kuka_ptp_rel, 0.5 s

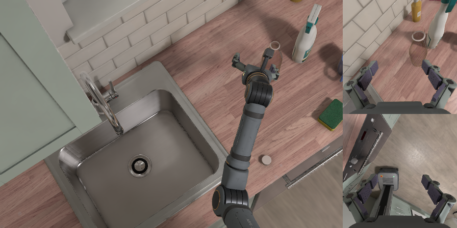R joints 56 0 60 0 -115 0, 641 -216 1047, 0 0 -100, 0 -100 0, 106. L joints 32 27 93 14 -77 -4, 688 406 1115, 73 21 -65, 6 -97 -25, 106. Torso joints 785. Camera -28 311 2549, 31 19 -93, 32 -94 -8

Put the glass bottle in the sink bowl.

L: PTP_REL {A1 -1.61, A2 -11.82, A3 -1.52, A4 -14.12, A5 2.72, A6 16.14}
